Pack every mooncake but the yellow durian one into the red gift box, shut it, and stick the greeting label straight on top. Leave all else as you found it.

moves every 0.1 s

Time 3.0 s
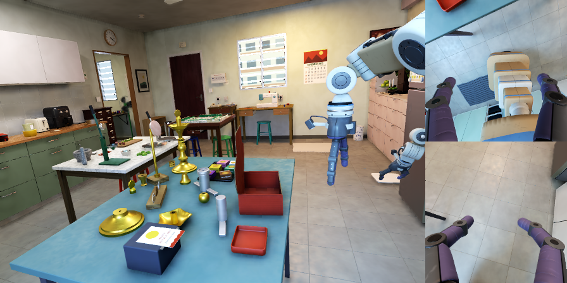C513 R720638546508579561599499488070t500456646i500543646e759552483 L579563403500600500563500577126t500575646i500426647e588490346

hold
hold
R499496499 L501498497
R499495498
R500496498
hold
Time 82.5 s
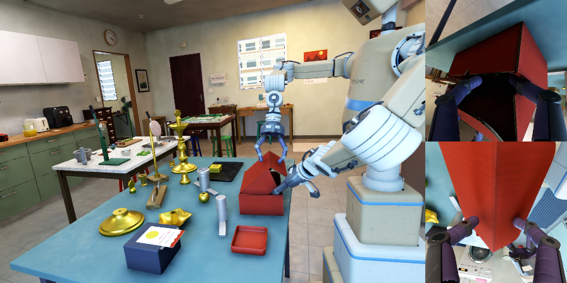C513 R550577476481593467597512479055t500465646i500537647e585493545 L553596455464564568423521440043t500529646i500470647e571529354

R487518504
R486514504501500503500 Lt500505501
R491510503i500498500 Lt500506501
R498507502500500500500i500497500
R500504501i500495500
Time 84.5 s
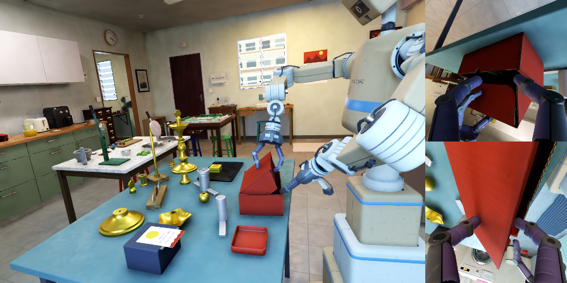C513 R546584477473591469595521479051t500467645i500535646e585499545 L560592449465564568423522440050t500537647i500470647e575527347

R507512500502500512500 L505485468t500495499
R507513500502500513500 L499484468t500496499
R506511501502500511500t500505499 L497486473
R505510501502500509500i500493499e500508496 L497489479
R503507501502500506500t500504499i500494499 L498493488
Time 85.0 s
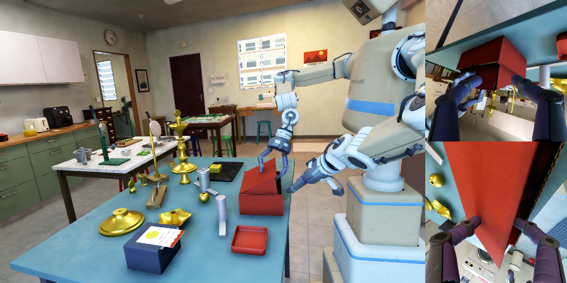C513 R549590476454585473589542481050t500468646i500534647e586504545 L559584432465564568423522440045t500532646i500470647e583516333

R501503501501500503500t500503499i500496499 L499497495
Rt500502500i500498500
Rt500501500
Rt500502500
Rt500504500i500494499
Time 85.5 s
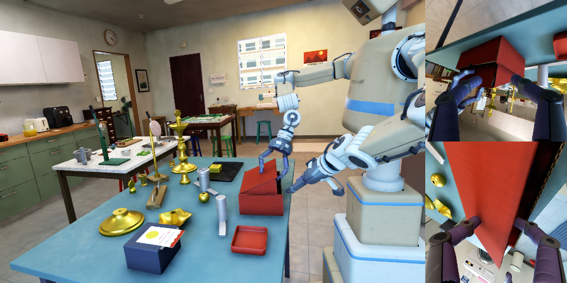C513 R549590476453584473588543481052t500468646i500536647e586505544 L559584431465564568423522440045t500532646i500470647e584515332

R500500502i500492499
Rt500505499 L501499502
Ri500493499
Rt500504499i500494499
Ri500495499
Rt500503500
R501500501500501499500t500502500i500497500
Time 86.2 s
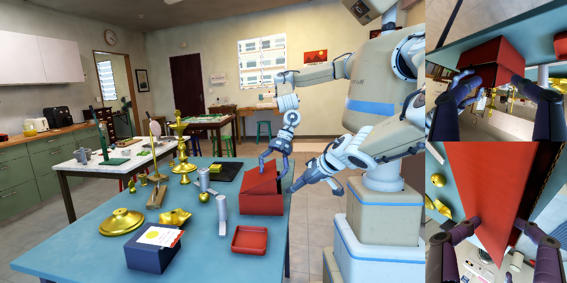C513 R549590476453584473588543481051t500468646i500535646e586505544 L559584432465564568423522440045t500532646i500470647e584515332

R504501501499501494500t500501500i500499500
R507502500498501488500t500499500i500501500
R507503500497500484500t500498500i500502500
R507504500497500482500t500496500i500503500
R507504500497500481500t500493500i500506500
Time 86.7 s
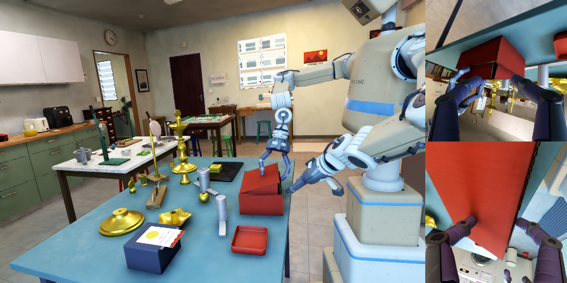C513 R552592476474592469596520478063t500460646i500540647e586504544 L559584432465564568423522440045t500532646i500470647e584515332

R507504500496500482500t500493500i500504500
R505505501497500485500t500495500
R503507501498500489500t500497500
R502507501499500494500
R502507501t500500499
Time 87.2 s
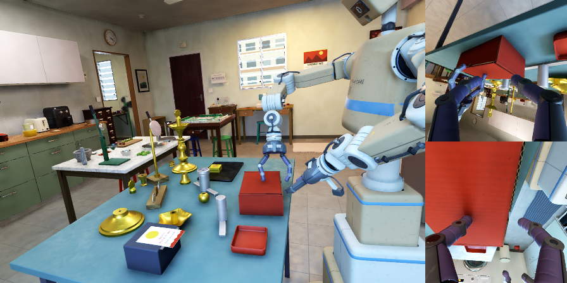C513 R554595475492593465598500478073t500453646i500543647e585506542 L559584432465564568423522440045t500532646i500470647e584515332

R502506501t500501500
Rt500502500
R501502502
Rt500503501
Rt500504501
hold
R502500501t500508501i500493500 L500499498499500501500t500493500i500507500
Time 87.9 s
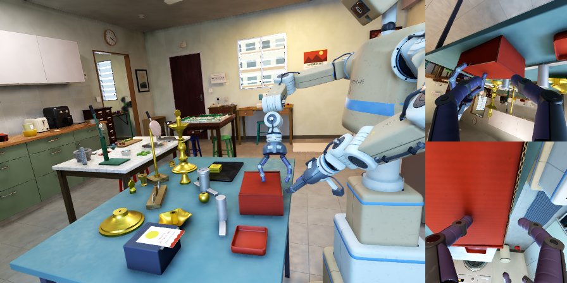C513 R554596475491593465597501478072t500455646i500543647e585507542 L559584432465564568423522440045t500532646i500470647e584515332

R502491501t500513500i500488500 L492500489498501507500t500499500i500502500
R501480502t500512500i500488500 L483502478496502514500t500494499i500510498
R493471507500500500500t500507500i500498500 L473504465493503522500t500495500i500505500
R483470512500500502500t500505499i500492498 L467505456491505528500t500496500
R470476521501500503500t500504500i500496500 L463505452489507531500t500496501i500503501e512496493
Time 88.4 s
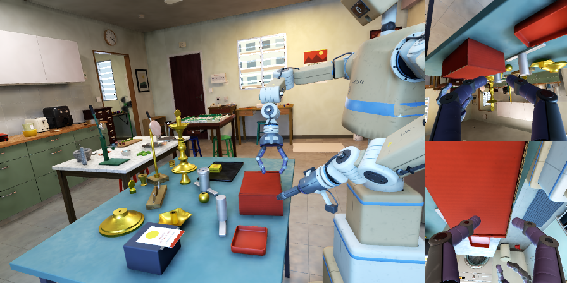C513 R550586478490593465597502478048t500468646i500533647e585500545 L546586417450556565418492444029t500524646i500478646e591514327

R460483528501500505500t500506499i500489498 L462505452486508534500t500498500i500501500
R457487530501500505500t500500501i500500501 L462506452482510537500t500493498i500511497
R459487529501500505500t500507499i500491498 L463506452478513539500t500499500i500501500
R469489522501500505500t500499500i500503501 L463505453476515539500t500494498i500509497
R480492514t500499500 L466505456476515537500t500501501i500499501
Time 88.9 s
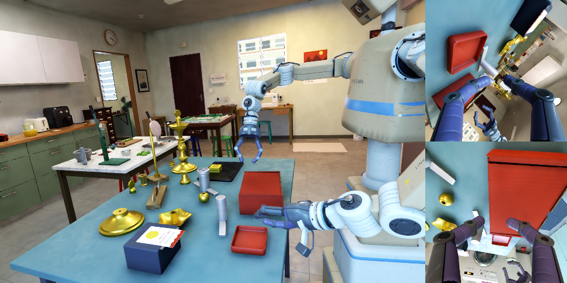C513 R529579492483593467597510478033t500474645i500523645e585495544 L524589391432535565438425476019t500519645i500484645e593517327

R491496508500500502500 L472504464479512530500i500497501
R498498503 L481502476485508521500
L491500488492504511500i500497501
L498499497
hold
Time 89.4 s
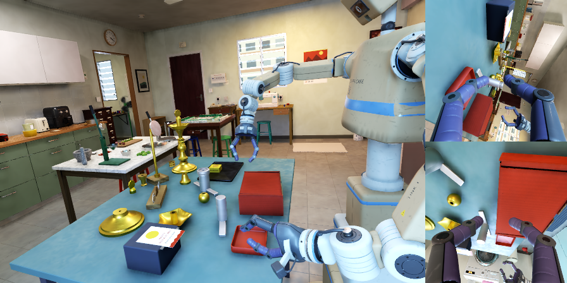C513 R526578494482593467597512478040t500471646i500528647e585494544 L514591380432527568466406502022t500520646i500481646e590523331

hold
hold
hold
hold
L502497502500500501500
hold
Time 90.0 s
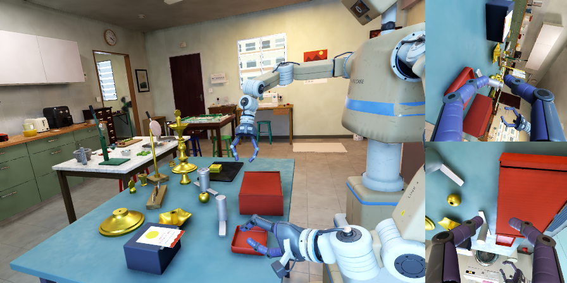C513 R526578494482593467597512478040t500471646i500528647e585494544 L514591380431526567466406502022t500520646i500481647e590523331

L501498501
hold
hold
B500504496
B501515486
B502529473
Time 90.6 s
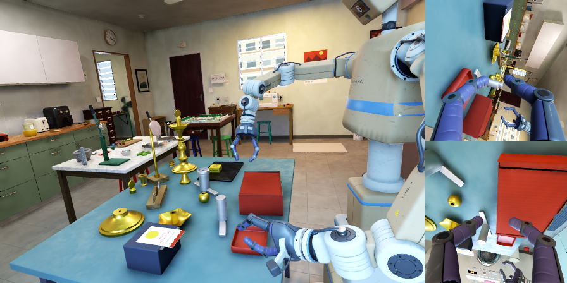C513 R527578494480592467596512475041t500471646i500528647e586494542 L511590381433526569466406503022t500520646i500481647e587524330

B503541462
B504550454
B505556449
B505555449
B505550453
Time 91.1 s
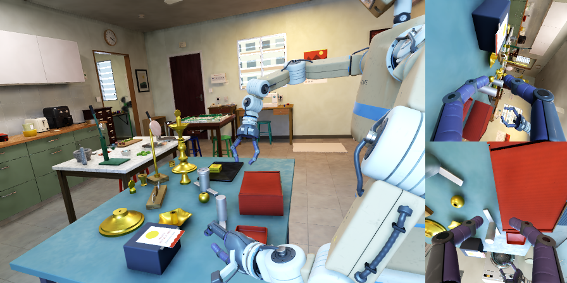C513 R525578488476593472591512460041t500471646i500528647e592494526 L492591378445526579467406508022t500520646i500481647e558524317

B504543460
B502533469
B501519483
hold
L503496502500500500500
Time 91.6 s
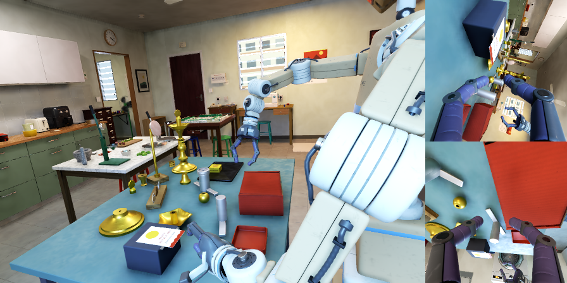C513 R525578486473593474587512452041t500471646i500528647e595494518 L481591379453526584468406511022t500520646i500481647e540523311

hold
hold
L500500498
hold
hold
